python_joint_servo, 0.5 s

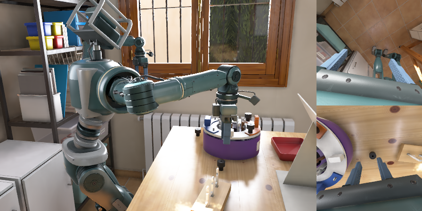R joints 62 108 -56 107 -81 96 37, 280 -539 112, -2 -2 -100, -56 -83 3, 41. L joints -20 124 31 111 122 -85 35, 384 325 186, 0 0 -100, 0 -100 0, 110. Torso joints 390. Base. Camera -310 -1176 465, 46 85 -27, 88 -48 -3
right.servo_j([1.087, 1.879, -0.974, 1.874, -1.412, 1.677, 0.639])
right.gripper.move(0.041)
left.servo_j([-0.347, 2.163, 0.539, 1.938, 2.130, -1.484, 0.604])
left.gripper.move(0.110)
torso.move(0.390)
base.move(0.000, 0.000, 0.000)

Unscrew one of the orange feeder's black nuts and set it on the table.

right.servo_j([1.074, 1.581, -0.696, 1.677, -1.528, 1.973, 1.759])
right.gripper.move(0.042)
